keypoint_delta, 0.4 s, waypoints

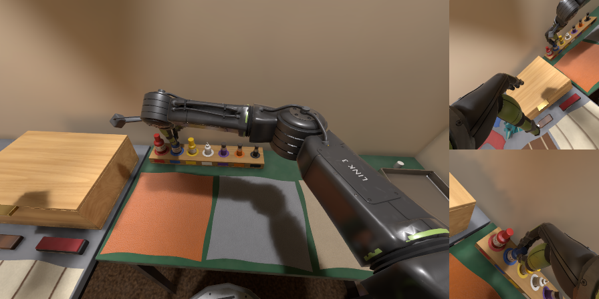R -171 404 456, 4 100 9, -19 -8 98, 8, tips 15 34 124, 24 56 125, 7 58 125, -10 43 56, -22 42 51. L -485 182 151, 0 100 -1, -21 -1 -98, 96, tips 15 12 123, 21 -106 124, 4 -106 125, -13 -107 122, -28 -104 102. Base. Head -8 45. Camera 494, 0 71 71, 100 0 0

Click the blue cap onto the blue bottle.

R499501501500499506503501490t503523491i497489496m499487493r499498501l500500500 L499500500501502502500500502 B500500500 E500500
